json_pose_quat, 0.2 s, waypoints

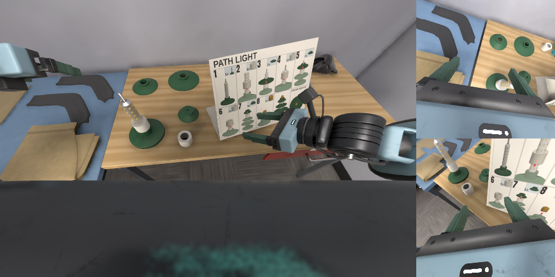R 409 -139 976, 50 67 -55, 80 -60 0, 80. L 479 393 1097, 70 10 -71, 15 -99 1, 110. Base. Head 0 60. Camera 170 0 1317, 50 0 -87, 0 -100 0
{"right": {"position": [0.409, -0.139, 0.976], "rotation": [0.211, -0.788, -0.393, -0.424], "gripper": 0.080}, "left": {"position": [0.479, 0.393, 1.097], "rotation": [0.027, -0.921, -0.072, -0.382], "gripper": 0.110}, "base": [0.000, 0.000, 0.000], "head": [0.000, 1.052]}

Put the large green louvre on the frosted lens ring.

{"right": {"position": [0.410, -0.139, 0.976]}, "left": {"position": [0.480, 0.393, 1.097]}, "base": [0.008, -0.032, 0.000]}
